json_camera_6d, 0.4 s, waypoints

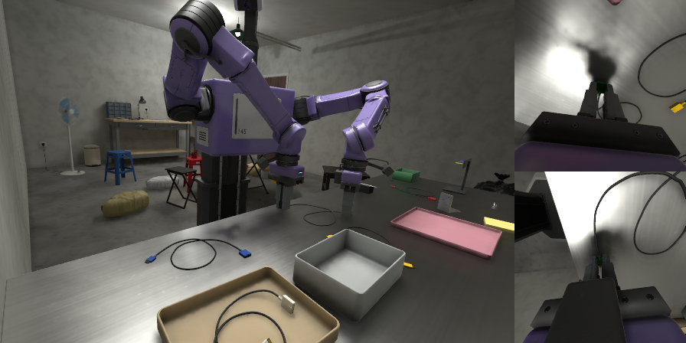R 77 99 740, -6 97 22, 72 19 -66, 11. L 262 114 727, -7 97 22, -41 18 -89, 16. Base. Camera 277, 6 -97 -22
{"right": {"position": [0.077, 0.099, 0.740], "rotation": [0.690, -0.121, 0.714, 0.722, 0.195, -0.664], "gripper": 0.011}, "left": {"position": [0.262, 0.114, 0.727], "rotation": [0.909, 0.152, -0.388, -0.411, 0.177, -0.894], "gripper": 0.016}, "base": [0.000, 0.000, 0.000]}

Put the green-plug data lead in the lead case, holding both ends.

{"right": {"position": [0.086, -0.041, 0.685], "rotation": [0.689, -0.120, 0.714, 0.722, 0.195, -0.664], "gripper": 0.000}, "left": {"position": [0.266, -0.029, 0.682], "rotation": [0.933, 0.136, -0.332, -0.353, 0.173, -0.920], "gripper": 0.000}, "base": [0.000, 0.000, 0.000]}
